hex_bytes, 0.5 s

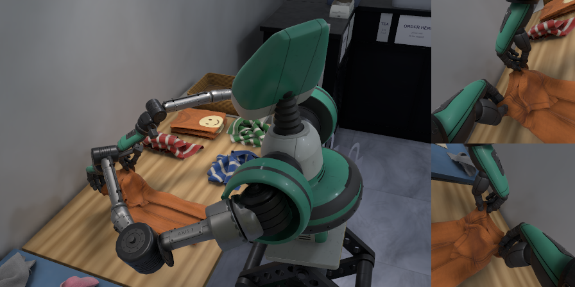R -311 866 1201, 0 100 0, -98 0 -19, 0, tips 17 50 120, 20 62 126, 4 56 125, -13 52 122, -28 54 109. L -363 866 1084, -1 100 0, 49 0 -87, 0, tips 16 -47 121, 16 -60 126, 3 -54 124, -13 -51 122, -28 -53 110. Base. Camera 978, -1 55 84, 100 3 0

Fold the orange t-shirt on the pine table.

94F64265D800800800FFF80080080080080080080080080080080080080080080094E9CD6537F78007F2FFF800800800800800800800800800800800800800800800800800800
